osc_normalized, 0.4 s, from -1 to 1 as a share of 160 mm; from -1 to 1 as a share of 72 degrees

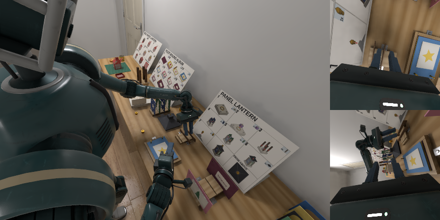R 356 -6 168, 56 81 -20, 2 -26 -97, 36. L 525 125 72, 4 -42 -91, -99 -11 1, 22. Base. Camera 164 -336 714, 31 69 -66, 93 -35 7

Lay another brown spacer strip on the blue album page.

[-0.001, -0.006, 0.017, 0.000, 0.000, 0.000, 0.35, 0.001, -0.026, -0.053, 0.003, 0.000, 0.003, 0.60, 0.000, 0.000, 0.000]
